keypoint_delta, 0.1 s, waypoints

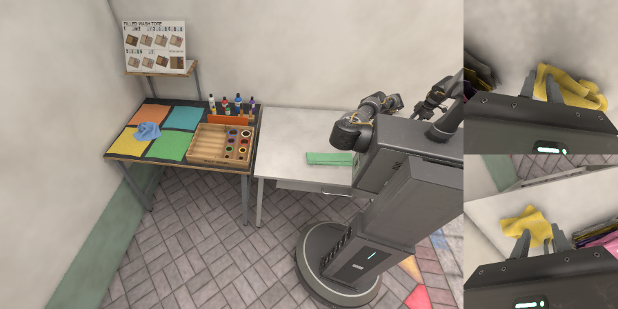R 1054 953 1064, -16 98 6, -15 4 -99, 43. L 912 1057 1080, 19 98 -3, 50 -7 86, 22. Base. Camera 1855, -4 74 67, 100 6 0

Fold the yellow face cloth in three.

R501500500 L501503502496501495500500503
